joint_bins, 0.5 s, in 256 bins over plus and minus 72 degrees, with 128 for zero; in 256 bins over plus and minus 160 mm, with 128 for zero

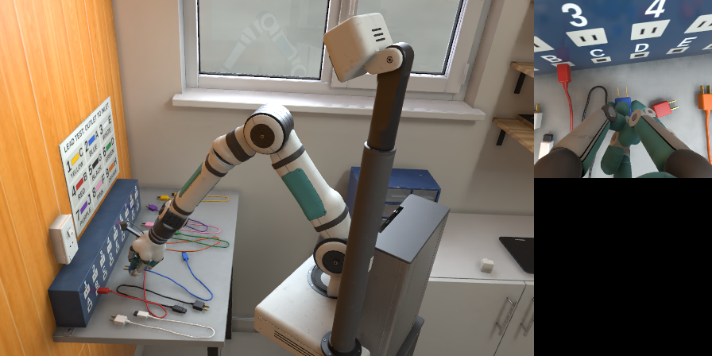R joints -19 29 116 72 7 63, 624 229 51, 47 29 -83, -29 -84 -45, 17, tips 0 24 109, -22 9 82, 14 11 145, 4 -8 129, -15 -7 145. Torso joints 672. Base. Camera -285 825 944, 51 -71 -48, -80 -60 5

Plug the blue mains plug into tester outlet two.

118 112 131 55 136 210 23 128 128 128 128 128 128 128 128 128 128 128 128 128 128 128 128 128 128 128
